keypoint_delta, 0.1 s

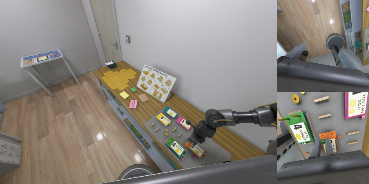R 373 720 211, 0 100 0, 76 0 65, 16. L -501 248 158, 0 100 0, 99 0 12, 110. Base. Head -7 46. Camera 819, 0 72 70, 100 0 0

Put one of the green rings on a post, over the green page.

R446489514504500503496500497 L499500500500501501500501501 B500500500
